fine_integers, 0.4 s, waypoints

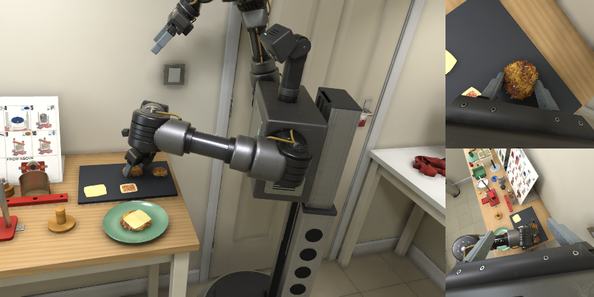R 465 -10 514, 62 4 -78, 10 -100 3, 110. L 547 -71 27, 34 -24 -91, -57 -82 0, 63. Base. Camera 302 1105 778, -6 -88 -47, -99 0 11
46539,-1011,51426,-29562,-1551,-10281,11000,54712,-7129,2708,28145,-8829,6170,6251,0,0,0

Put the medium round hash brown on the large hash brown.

46589,-997,51418,-29559,-1549,-10276,11000,55614,-7641,2419,29353,-9277,2642,6250,14,1,0
